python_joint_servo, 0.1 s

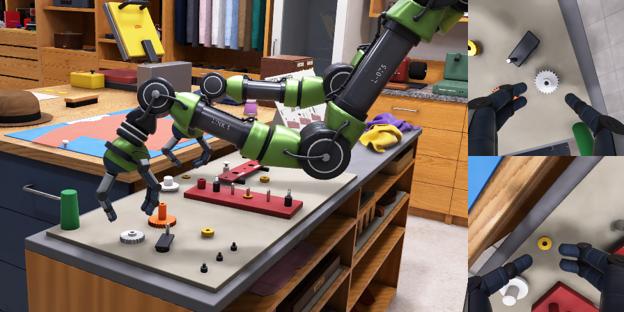R joints -25 42 49 19 -55 150, 693 98 45, -1 1 -100, -66 -75 0, 34, tips 0 -26 129, 12 25 131, -12 25 131. L joints 27 21 90 -20 -80 -148, 559 499 75, -3 -5 -100, 48 87 -6, 56, tips 0 37 146, 12 -36 146, -12 -36 146. Torso joints 653. Base. Camera -113 1282 480, 47 -84 -27, -87 -50 5
right.servo_j([-0.434, 0.735, 0.854, 0.335, -0.959, 2.623])
right.gripper.move(0.034)
right.move_thumb(0.000, -0.026, 0.129)
right.move_index(0.012, 0.025, 0.131)
right.move_middle(-0.012, 0.025, 0.131)
left.servo_j([0.469, 0.360, 1.577, -0.349, -1.390, -2.575])
left.gripper.move(0.056)
left.move_thumb(0.000, 0.037, 0.146)
left.move_index(0.012, -0.036, 0.146)
left.move_middle(-0.012, -0.036, 0.146)
torso.move(0.653)
base.move(0.000, 0.000, 0.000)

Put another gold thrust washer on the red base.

right.servo_j([-0.435, 0.746, 0.810, 0.308, -0.913, 2.654])
right.move_thumb(0.000, -0.026, 0.130)
right.move_index(0.012, 0.024, 0.131)
right.move_middle(-0.012, 0.024, 0.131)
left.servo_j([0.469, 0.359, 1.578, -0.348, -1.391, -2.576])
left.gripper.move(0.057)
left.move_thumb(0.000, 0.038, 0.146)
